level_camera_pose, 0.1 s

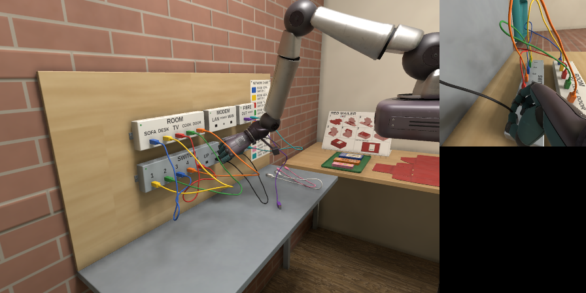R -2 293 942, -58 67 46, -62 0 -78, 0, tips 19 38 105, 20 50 107, 6 44 66, -10 41 59, -21 40 54. Base. Camera 1278, -1 24 97, 100 4 0
R500573486442567546438500422000t500500500i500500500m500500500r500500500l500500500 B500500500

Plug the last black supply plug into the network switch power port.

R498573486442567546438500422001t500504499i500496498m500500502r499501501l500500502
